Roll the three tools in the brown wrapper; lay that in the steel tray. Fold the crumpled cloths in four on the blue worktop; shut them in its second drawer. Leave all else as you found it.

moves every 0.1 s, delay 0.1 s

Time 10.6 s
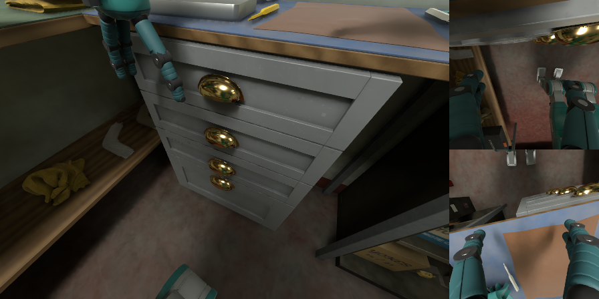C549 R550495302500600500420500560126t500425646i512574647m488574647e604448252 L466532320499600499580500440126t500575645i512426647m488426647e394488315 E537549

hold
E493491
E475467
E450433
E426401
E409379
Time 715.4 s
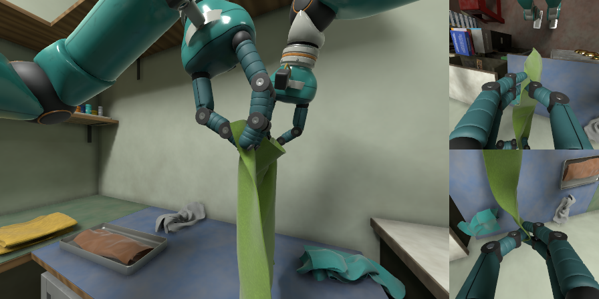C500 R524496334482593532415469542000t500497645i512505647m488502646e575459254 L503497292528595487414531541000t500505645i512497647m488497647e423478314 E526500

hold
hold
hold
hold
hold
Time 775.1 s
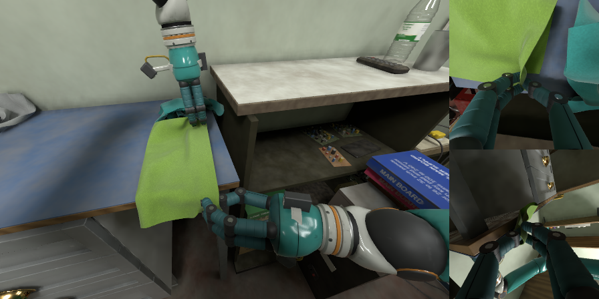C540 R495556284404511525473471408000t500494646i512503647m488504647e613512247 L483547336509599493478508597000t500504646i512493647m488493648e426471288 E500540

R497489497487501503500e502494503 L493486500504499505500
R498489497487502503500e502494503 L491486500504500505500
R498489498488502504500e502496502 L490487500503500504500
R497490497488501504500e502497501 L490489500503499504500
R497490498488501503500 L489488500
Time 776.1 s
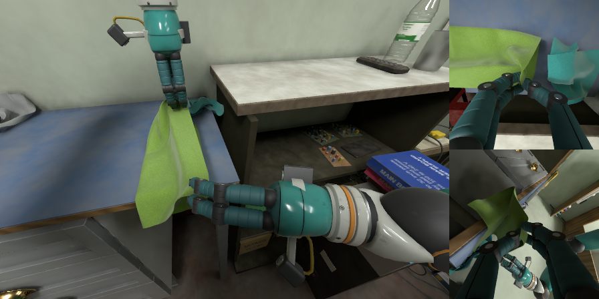C540 R491543283404511525475431432000t500494646i512503647m488503647e614510249 L473534333500600500477500597000t500504646i512492647m488493648e416461286 E500540

R484482495 L486491499
R481480494 L486491499
R478480494 L486492499
R477482494 L486494499
R481486495 L488496499
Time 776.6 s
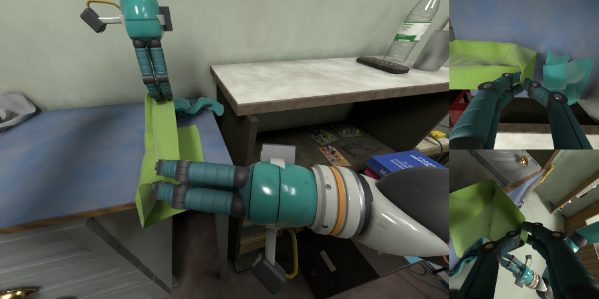C540 R483534281404511525476428435000t500494646i512503647m488503647e609520242 L467530332500600500477500597000t500504646i512492647m488493648e411459284 E500540

R486492496 L491497500
R492496497
L498500501
R500500499
hold
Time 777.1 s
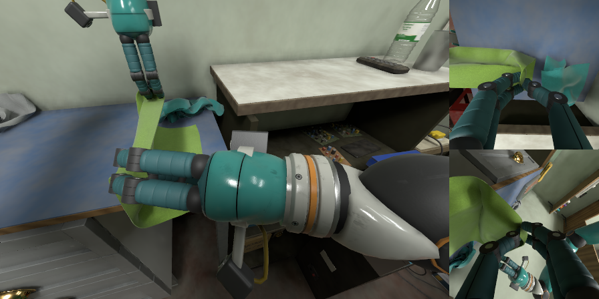C540 R477530280404511525475428435000t500494646i512503647m488503647e602529237 L464529331500600500477500597000t500504646i512492647m488493648e408458283 E500540

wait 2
R503502500 L502502502
R507506501 L505504503
R510510502 L508507504
R513513502 L511510505
R514516502 L512513506
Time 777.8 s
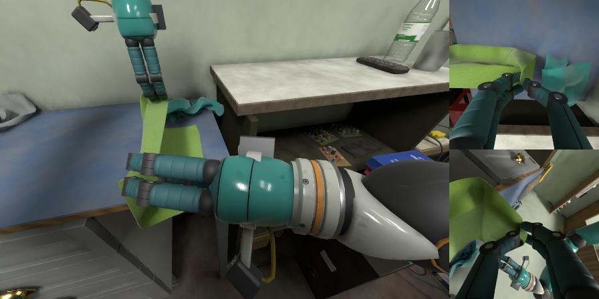C540 R480533280404511525475428435000t500495646i512503647m488503647e607524240 L467531332500600500477500597000t500504646i512492647m488493648e412460284 E500540

R513517503 L512514505
R511518503 L510514505e513505504
R511519502 L510514505
R510519502 L509514505
R508520501 L508516504
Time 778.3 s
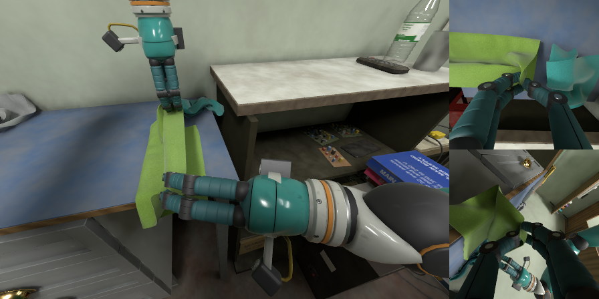C540 R486543282404510525475428435000t500495646i512503647m488503647e611514247 L473539334500600500477500597000t500504646i512492647m488493648e418464286 E500540

R507520501 L507516503
R506521501e497495510 L506516503
R505521502 L506517504
R503520502 L505517504
R502516501 L504513502
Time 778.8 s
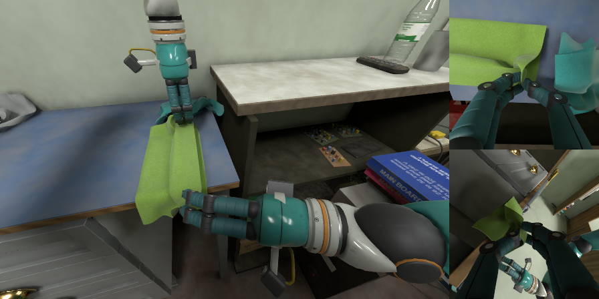C540 R489553283404510525476428435000t500495646i512503647m488503647e609512252 L477548335500600500477500597000t500504646i512492647m488493648e423470287 E500540

R502512500 L502509502
R501506499 L501505502
hold
hold
hold
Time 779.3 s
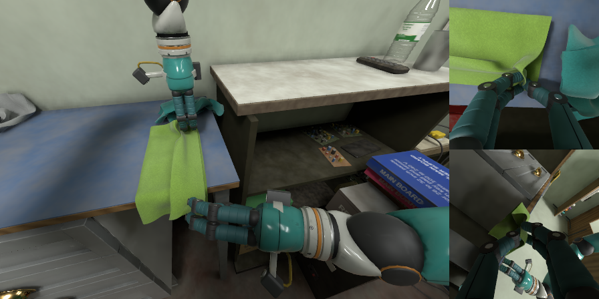C540 R489557284404511525475428435000t500495646i512503647m488503647e608513253 L478551335500600500477500597000t500504646i512492647m488493648e424472287 E500540

hold
R499495499 L498495501
R498488498 L496488500
R497480497 L494480500
R495474496 L492475499
R493471495 L489473499e488481497
